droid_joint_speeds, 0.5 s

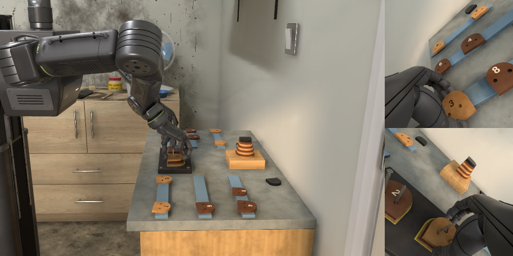R joints 102 23 -127 125 42 -70 119, 440 -50 38, 0 0 -100, 100 0 0, 42, tips 12 10 105, 20 65 105, 5 65 105, -8 36 47, -18 35 43. L joints 94 85 -126 133 27 -55 82, 402 321 17, 0 -1 -100, -99 -16 0, 43, tips 13 -8 105, 20 -63 105, 5 -63 105, -8 -34 53, -17 -33 48. Torso joints 672. Base. Camera 439 -1103 423, 5 96 -27, 100 -4 2

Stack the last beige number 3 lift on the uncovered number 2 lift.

[0.02, 0.02, 0.00, 0.02, 0.01, 0.00, -0.01, 0.42, -0.003, -0.032, 0.004, 0.002, 0.020, 0.002, 0.000, 0.017, 0.003, 0.000, 0.000, 0.000, 0.000, 0.000, 0.000, 0.13, -0.05, 0.15, 0.16, 0.26, -0.24, -0.07, 0.66, 0.001, -0.002, 0.000, 0.001, 0.002, 0.000, 0.000, 0.002, 0.001, 0.000, 0.000, -0.006, -0.001, 0.000, -0.005, 0.000, 0.000, 0.000, 0.000]
